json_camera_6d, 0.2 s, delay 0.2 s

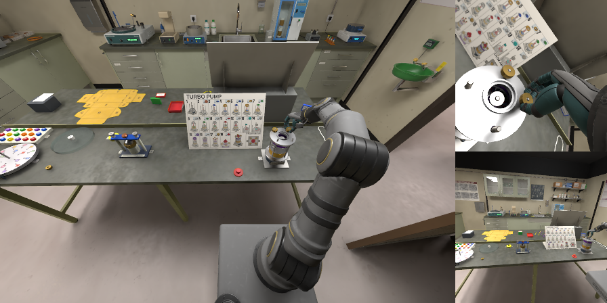R 296 -110 734, -2 60 80, -31 -76 57, 18, tips 11 23 104, 20 53 105, 5 55 105. Base. Head 0 50. Camera 687, 0 -64 -77
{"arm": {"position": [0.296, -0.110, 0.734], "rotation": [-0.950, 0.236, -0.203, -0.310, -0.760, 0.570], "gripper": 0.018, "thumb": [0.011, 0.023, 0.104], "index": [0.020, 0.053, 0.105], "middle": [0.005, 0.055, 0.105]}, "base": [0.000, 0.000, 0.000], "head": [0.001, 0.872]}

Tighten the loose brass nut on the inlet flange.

{"arm": {"position": [0.297, -0.111, 0.734], "rotation": [-0.987, 0.119, -0.104, -0.158, -0.788, 0.595], "gripper": 0.003, "thumb": [0.022, 0.047, 0.095], "index": [0.018, 0.040, 0.101], "middle": [0.005, 0.044, 0.101]}, "base": [0.000, 0.000, 0.000], "head": [0.002, 0.872]}
